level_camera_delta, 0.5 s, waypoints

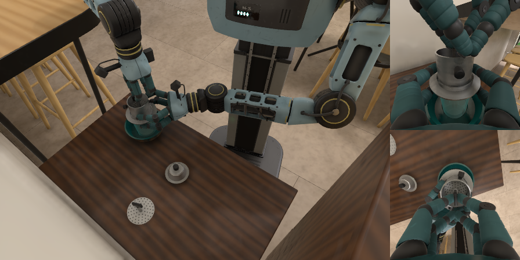R -168 494 499, 0 100 -1, -52 0 85, 0, tips 18 -6 131, 19 9 131, -19 4 130, -19 -5 130. L -180 560 492, -99 7 -13, -13 0 99, 52, tips 19 33 130, 19 -35 131, -19 -38 131, -19 38 131. Base. Camera 654, -4 80 60, 100 5 0

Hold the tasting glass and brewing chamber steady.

R496502477501658499500t501526484i499460468m500465471r500535471 L500500500500500500485t500474492i500544482m500547482r500454482 B500500500
